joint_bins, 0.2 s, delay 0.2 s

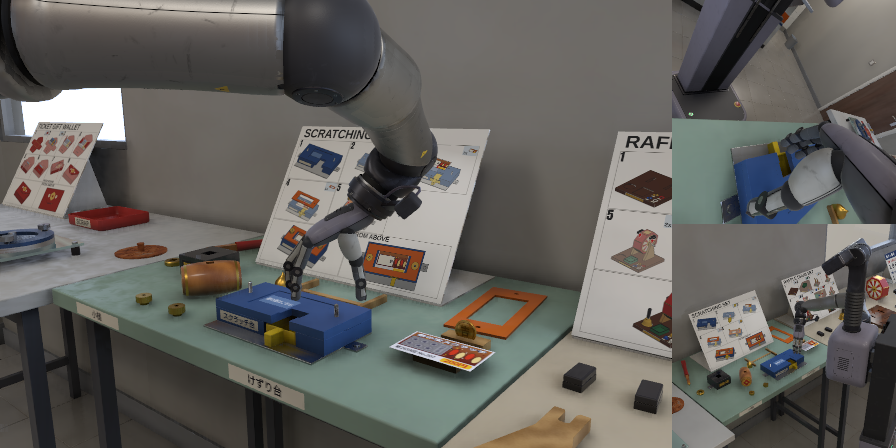R joints 86 78 73 83 -51 -80 -111, 393 -340 81, 0 1 -100, -27 96 1, 69, tips 12 -1 105, 17 81 106, 3 82 106, -10 83 102. Torso joints 760. Base. Camera -269 -594 315, 92 34 -20, 34 -94 -2

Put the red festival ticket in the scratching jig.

130 144 126 136 129 154 161 228 128 128 128 128 128 128 128 128 128 128 128 128 128 128 128 128
